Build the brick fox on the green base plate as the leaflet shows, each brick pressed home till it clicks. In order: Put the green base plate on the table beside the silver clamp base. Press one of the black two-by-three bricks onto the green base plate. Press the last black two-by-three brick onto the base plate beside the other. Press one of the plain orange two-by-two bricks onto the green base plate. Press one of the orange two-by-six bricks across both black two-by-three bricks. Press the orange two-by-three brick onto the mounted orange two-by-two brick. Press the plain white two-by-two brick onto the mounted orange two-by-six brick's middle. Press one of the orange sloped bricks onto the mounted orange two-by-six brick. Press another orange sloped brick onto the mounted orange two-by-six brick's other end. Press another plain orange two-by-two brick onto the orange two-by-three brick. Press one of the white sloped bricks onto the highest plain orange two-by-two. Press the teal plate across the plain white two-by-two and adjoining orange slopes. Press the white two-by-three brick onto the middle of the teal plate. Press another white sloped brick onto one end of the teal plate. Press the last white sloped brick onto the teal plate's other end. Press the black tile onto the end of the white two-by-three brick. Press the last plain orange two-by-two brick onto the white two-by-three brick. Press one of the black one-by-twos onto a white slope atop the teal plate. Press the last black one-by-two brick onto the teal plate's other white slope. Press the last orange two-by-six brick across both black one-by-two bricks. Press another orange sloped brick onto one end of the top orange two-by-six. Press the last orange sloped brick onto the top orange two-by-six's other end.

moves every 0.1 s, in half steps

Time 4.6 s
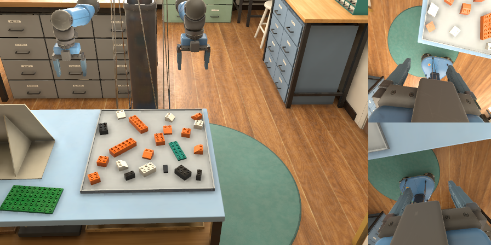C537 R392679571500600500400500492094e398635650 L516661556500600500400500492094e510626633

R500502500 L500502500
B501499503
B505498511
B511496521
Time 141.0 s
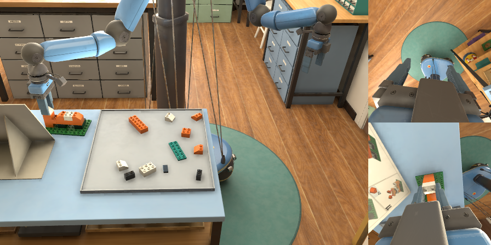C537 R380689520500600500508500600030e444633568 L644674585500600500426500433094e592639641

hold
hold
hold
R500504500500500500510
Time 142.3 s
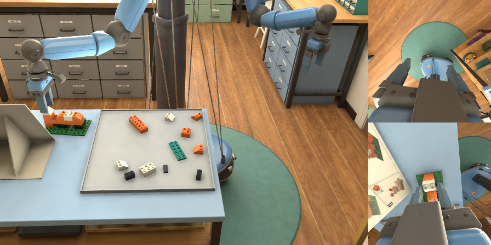C537 R381685520500600500507500600039e444633568 L644673585500600500426500433094e592639641

R544460487502488499500
R571472480500474500500
R591486474500462500500
R600500470500456500500
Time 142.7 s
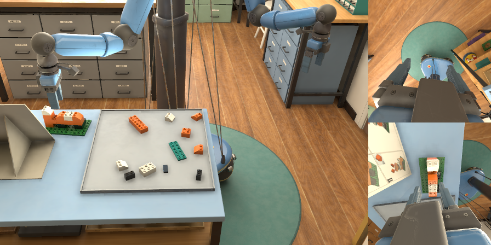C537 R395678515500600500488500599047e453637569 L644673585500600500426500433094e592639641

R602508468500452500500
R602512471501448497500
R602512471501444497500
R600512470500442500500
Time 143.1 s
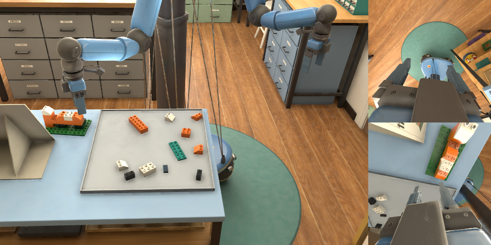C537 R418680509500600500451500587047e464642571 L644673585500600500426500433094e592639641

R600512470500442500500
R602512471501440497500
R602510471501440497500
R602510471500440500500
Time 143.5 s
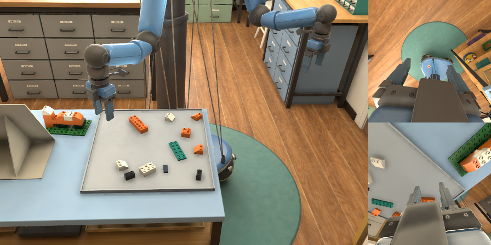C537 R440682502500600500417500556047e473644572 L644673585500600500426500433094e592639641

R600512470500440500500
R599512471499442498500
R599510471499444498500
R600510470499446498500
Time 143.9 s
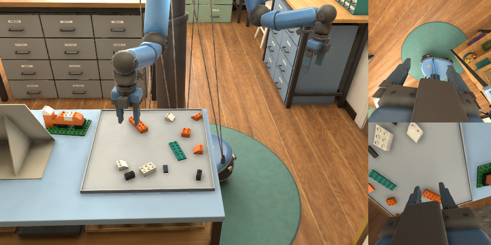C537 R463684496499600500401499514047e479645572 L644673585500600500426500433094e592639641

R600510470501446497500
R602510471502450499500
R600512470500454500500
R600516470499462498500
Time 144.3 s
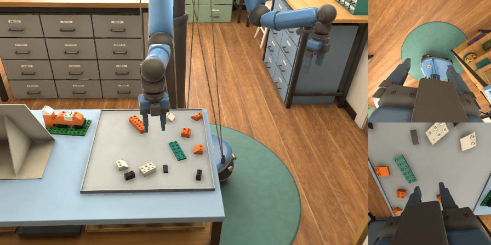C537 R485686489499600501403499475047e485643567 L644673585500600500426500433094e592639641

R593524472499470498500
R572532477499482498500
R547538487
R523532494
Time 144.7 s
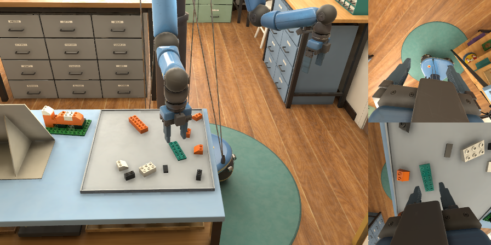C537 R502692484500600500408500461047e490641563 L644674585500600500426500433094e592639641

R506522498
R499512498
R497506499
hold
